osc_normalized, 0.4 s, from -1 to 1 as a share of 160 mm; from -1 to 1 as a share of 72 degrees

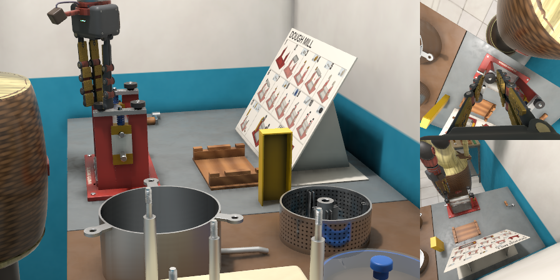R 306 -103 203, 1 1 -100, -44 90 0, 35. Camera 126 -1412 523, 28 91 -30, 95 -30 -1

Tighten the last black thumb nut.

[-0.001, 0.001, -0.005, -0.007, 0.001, 0.664, 0.47]
